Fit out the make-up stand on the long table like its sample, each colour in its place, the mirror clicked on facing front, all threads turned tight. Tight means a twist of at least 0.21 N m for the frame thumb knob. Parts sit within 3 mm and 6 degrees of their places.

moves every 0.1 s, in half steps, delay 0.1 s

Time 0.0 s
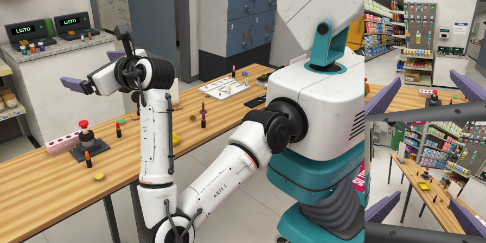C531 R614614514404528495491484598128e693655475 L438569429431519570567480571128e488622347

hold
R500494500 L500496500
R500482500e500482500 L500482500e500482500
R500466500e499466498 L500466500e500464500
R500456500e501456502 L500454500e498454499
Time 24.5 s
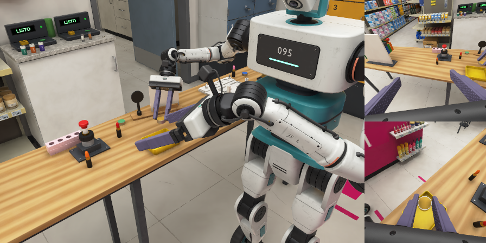C531 R476655511483574435403500525034e549617596 L482605411424550542548500588128e598608373

B430500501
B429500501
B429500501
B428500501
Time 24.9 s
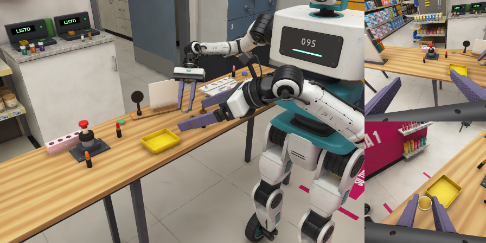C531 R500655531483574435403500525034e573617616 L506605431424550541548500588128e622608393

B428500501
B428500501
B429500500
B430500500
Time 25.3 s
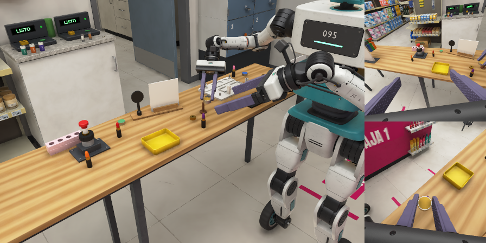C531 R525654551483574435403500525034e597617636 L531605451424550541547500588128e648608413

B432500501
B433500501
B435500501
B438500501
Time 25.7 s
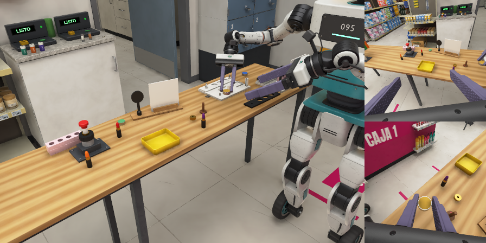C531 R549655571484574435403500525034e621617656 L555605471424550541547500588128e672608433

B442500501
B445500500
B448500500
B451500501
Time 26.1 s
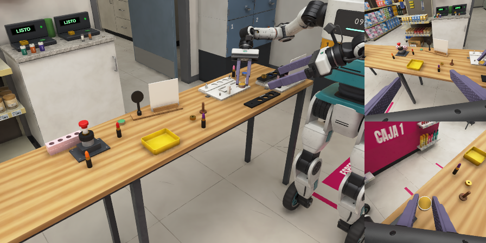C531 R567654586484574435403500524034e641617673 L574605486423550541547500588128e692608450

B455499501
B460500500
B465500500
B469500500
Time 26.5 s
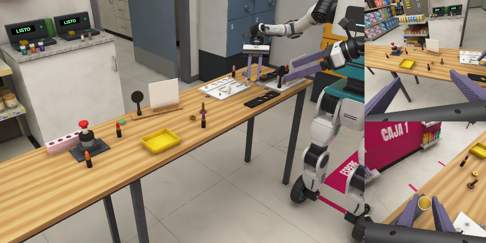C531 R585654601484574435403500524034e657617686 L592605501423550541547500588128e708608463

B474500501
B479500501
B484500500
B489500500
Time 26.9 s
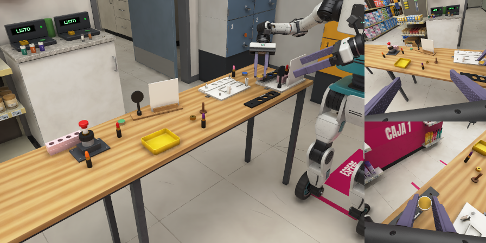C531 R594654608484574435403500524034e666617694 L601605508423550540547500588128e717608471

B495500500
hold
hold
hold
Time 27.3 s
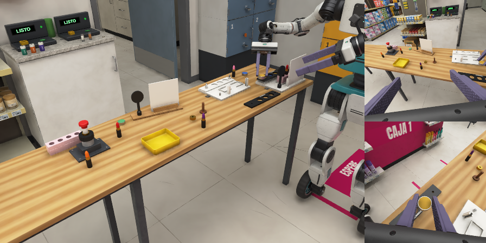C531 R596654610484574435403500524034e668617696 L603605510423550540547500588128e720608473

hold
R483506516500506500500
R462512533500514500500
R443516551500522500500
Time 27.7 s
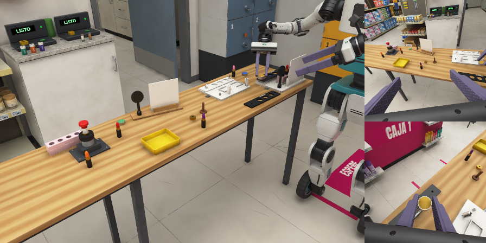C531 R594655611483574435403500526034e668617696 L603605510423550541547500588128e719608473

R430520566500528500500
R422524572500530500500
R419526575500532500500
R417526577501532502500
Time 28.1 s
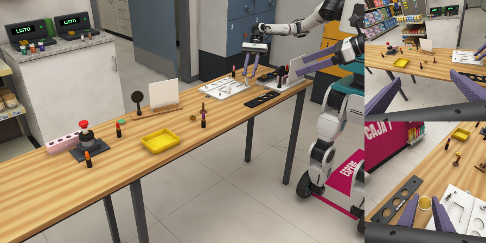C531 R580659625471574439410501544034e668619695 L603605510423550541547500588128e720608473

R419524577501532502500
R419524577502532501500
R419526575502532501500
R425526571500530500500
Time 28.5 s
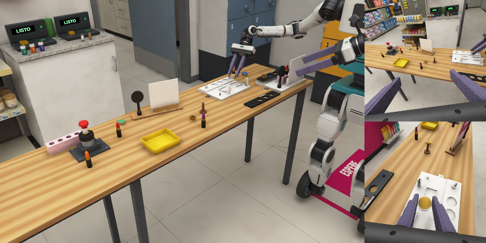C531 R561665642457574448423501564034e663620693 L603605510423550541547500588128e720608473

R433528562499526502500
R460534539502516501500
R486536515502508501500
R497522503
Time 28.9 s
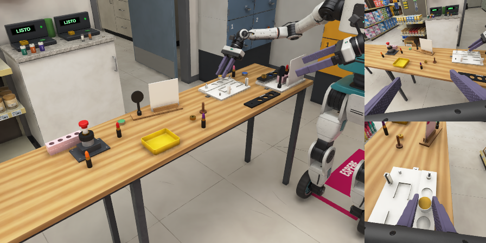C531 R548672655449574456436501577034e657621691 L603605510423550540547500588128e720608473

R500508500
hold
hold
hold
hold
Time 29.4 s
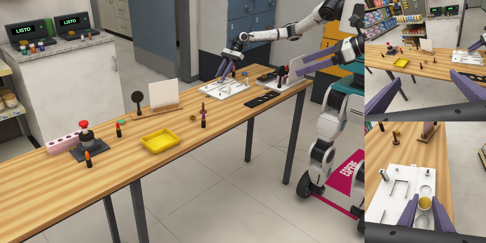C531 R547675655448574457437500578034e657622690 L603605510423550541547500588128e720608473

R499504498
R497510497
R497514497
R500516500
R502514501
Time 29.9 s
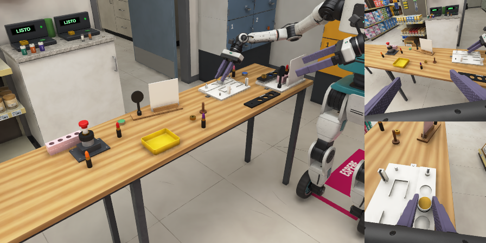C531 R547676655448574457437500578034e656622690 L603605510423550541547500588128e720608473

R500512500
R500508500
hold
hold
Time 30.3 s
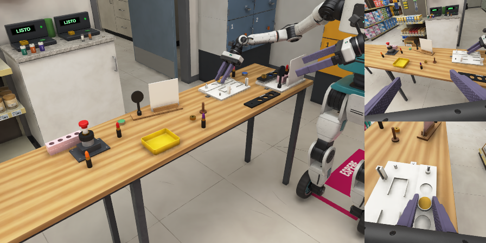C531 R547679655448574457437500578034e656623689 L603605510423550541547500588128e720608473

R500502500500500500518
hold
hold
R500502500
hold
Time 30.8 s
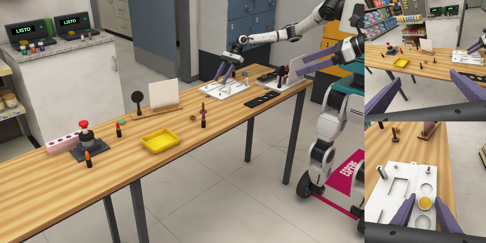C531 R547679655448574457437500578052e657623689 L603605510423550541547500588128e720608473

hold
R500490500
R500470500
R498440499
R500418500
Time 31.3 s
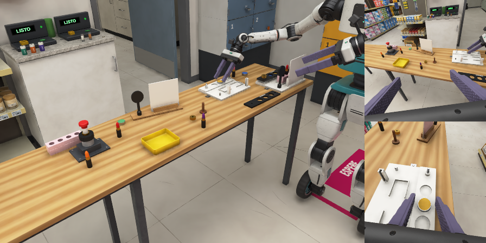C531 R547675655448574457437500578052e657622690 L603605510423550541547500588128e720608473

R501404498
R501398498
R498398499
R498406499
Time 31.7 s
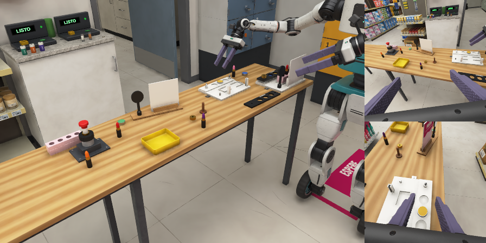C531 R547653655448574458437500578052e656616694 L603605510423550541547500588128e720608473

R500422500
R500442500
R500464500
hold
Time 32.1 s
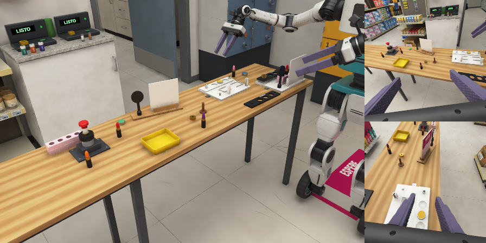C531 R547637655448574457437500578052e653611696 L603605510423550541547500588128e720608473

hold
hold
hold
B502500500
B507500500
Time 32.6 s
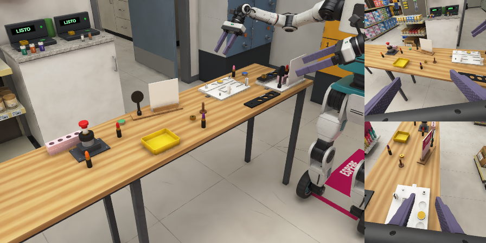C531 R547636655448574457437500578052e652610696 L603605510423550541547500588128e720608473

R498500499 B514500500
B521500500
B527500501
B534500501
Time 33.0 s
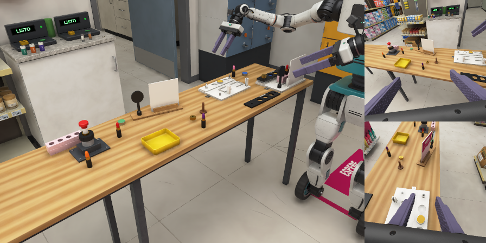C531 R543636651448574457437500578052e648610692 L599605507423550540547500588128e715608469

B540500501
B546500500
B551500501
B555500501
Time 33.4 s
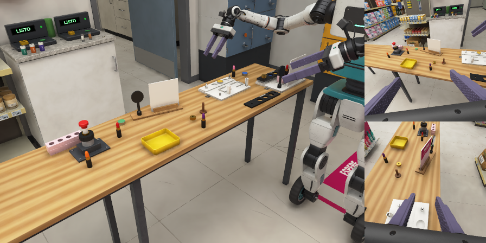C531 R531636641448574457437500577052e634610681 L588605497423550540546500589128e702608458

B559500501
B563500501
B566500501
B568500501
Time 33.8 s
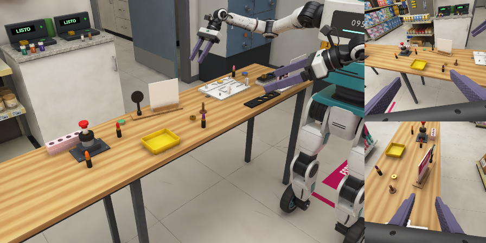C531 R509636622448574457436500577052e614610663 L566605478423550540546500589128e682608441

B569500501
B570500501
B570500501
B569500501
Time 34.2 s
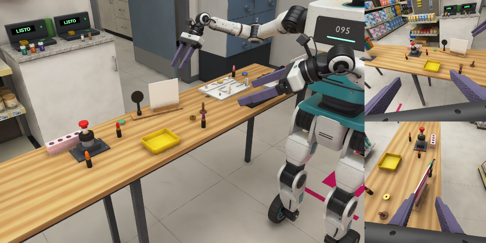C531 R485636601448574457436500577052e590610643 L543605457423550540546500589128e659608421

B568500501
B566500501
B563500501
B559500501
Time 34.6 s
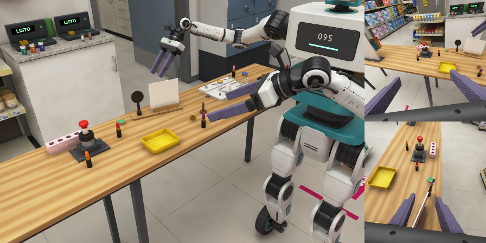C531 R461636581448574457436500577052e566610623 L519605436423550540546500589128e636608401

B555501501
B551501501
B546500501
B540499501
